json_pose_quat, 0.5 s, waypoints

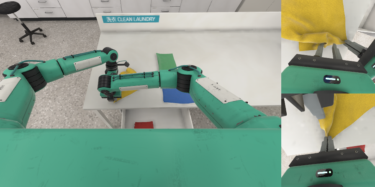R 464 166 824, 14 0 -99, 2 -100 0, 2. L 558 172 836, -37 -1 -93, -93 -1 37, 30. Base. Head 0 60. Camera 123 2 1491, 50 0 -87, 0 -100 0
{"right": {"position": [0.464, 0.166, 0.824], "rotation": [0.001, 0.998, 0.008, 0.068], "gripper": 0.002}, "left": {"position": [0.558, 0.172, 0.836], "rotation": [0.134, 0.700, -0.689, -0.133], "gripper": 0.030}, "base": [0.000, 0.000, 0.000], "head": [0.001, 1.049]}

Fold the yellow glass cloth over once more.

{"right": {"gripper": 0.000}, "left": {"position": [0.571, 0.173, 0.870], "rotation": [0.130, 0.706, -0.683, -0.131]}, "head": [0.001, 1.046]}
